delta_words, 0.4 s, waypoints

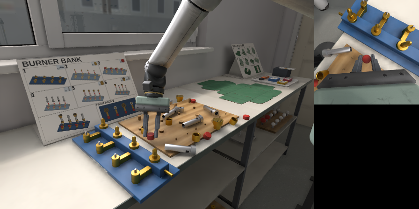R -19 315 548, -7 88 -47, -99 0 15, 25. Base. Camera 358, 0 36 93, 100 -1 0

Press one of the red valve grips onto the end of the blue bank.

R left 70 up 66 cw 10 close 25 B500500500
